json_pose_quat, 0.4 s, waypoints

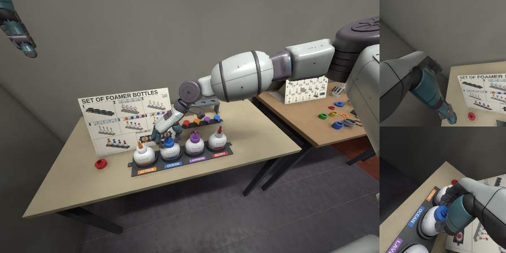R 604 -22 122, 0 1 -100, -8 100 1, 45, tips 22 26 153, 34 91 155, 9 92 154. L 700 300 502, -1 0 -100, -85 -52 1, 119, tips 21 14 152, 30 -130 154, 6 -130 154. Base. Head -14 44. Camera 216 -21 577, 70 -18 -69, -25 -97 0
{"right": {"position": [0.604, -0.022, 0.122], "rotation": [0.000, -0.041, 0.999, 0.003], "gripper": 0.045, "thumb": [0.022, 0.026, 0.153], "index": [0.034, 0.091, 0.155], "middle": [0.009, 0.092, 0.154]}, "left": {"position": [0.700, 0.300, 0.502], "rotation": [0.004, 0.872, -0.490, -0.006], "gripper": 0.119, "thumb": [0.021, 0.014, 0.152], "index": [0.030, -0.130, 0.154], "middle": [0.006, -0.130, 0.154]}, "base": [0.000, 0.000, 0.000], "head": [-0.251, 0.761]}

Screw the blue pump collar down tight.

{"right": {"position": [0.605, -0.021, 0.122], "rotation": [-0.001, -0.039, 0.999, 0.003], "gripper": 0.027, "thumb": [0.023, 0.040, 0.150], "index": [0.033, 0.083, 0.153], "middle": [0.009, 0.086, 0.153]}}
